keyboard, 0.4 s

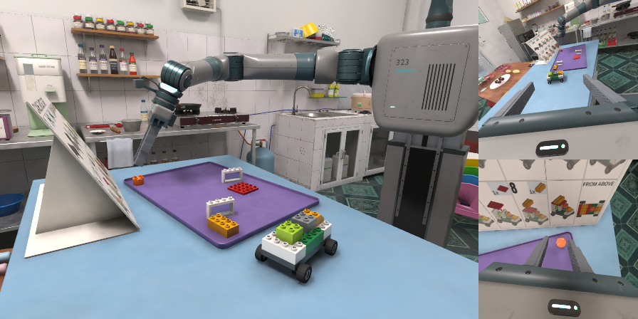R -284 211 787, -42 90 -15, -33 0 94, 50. L 446 26 321, -82 35 45, 52 17 83, 128. Base. Camera 1135, 0 26 97, 100 -1 0

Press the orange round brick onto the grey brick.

R> a7 f1 w5 e1
